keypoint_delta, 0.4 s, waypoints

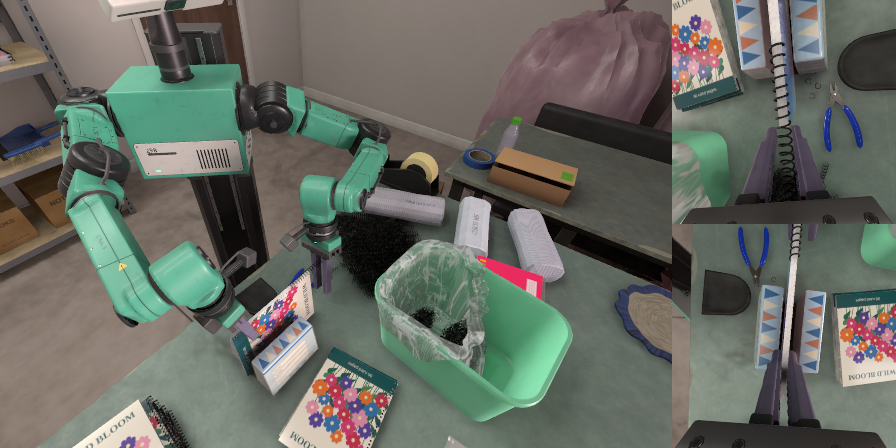R -155 583 325, 20 97 15, 76 -5 -65, 6. L -22 621 461, 2 97 -23, -75 17 64, 18. Camera 708, 1 68 73, 100 -1 0

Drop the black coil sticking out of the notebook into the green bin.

R500504500503499497496500503 L500456506504499497498500503
